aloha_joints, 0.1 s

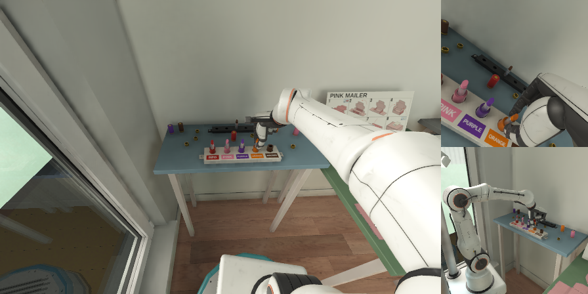R joints -4 -14 118 -3 42 -21, 561 75 67, 5 2 -100, 98 17 5, 6, tips 21 45 176, 22 82 178, 9 64 89, -14 61 80, -31 59 73. Torso joints 292. Base. Camera 23 167 515, 73 10 -67, 13 -99 0
[-0.070, -0.236, 2.059, -0.060, 0.733, -0.368, 0.05, 0.021, 0.045, 0.176, 0.022, 0.082, 0.178, 0.009, 0.064, 0.089, -0.014, 0.061, 0.080, -0.031, 0.059, 0.073, 0.292, 0.000, 0.000, 0.000]

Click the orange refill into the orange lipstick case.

[-0.070, -0.237, 2.059, -0.060, 0.733, -0.368, 0.17, 0.021, 0.035, 0.177, 0.021, 0.096, 0.178, 0.009, 0.062, 0.098, -0.014, 0.057, 0.087, -0.030, 0.056, 0.079, 0.292, 0.000, 0.000, 0.000]
